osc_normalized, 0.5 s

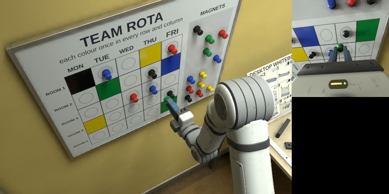R 606 105 1092, 94 33 0, -1 1 -100, 19. Camera 19 246 1880, 63 -5 -78, -13 -99 -4

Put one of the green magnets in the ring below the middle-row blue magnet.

[0.111, 0.285, -0.136, 0.000, 0.000, 0.000, 0.67]
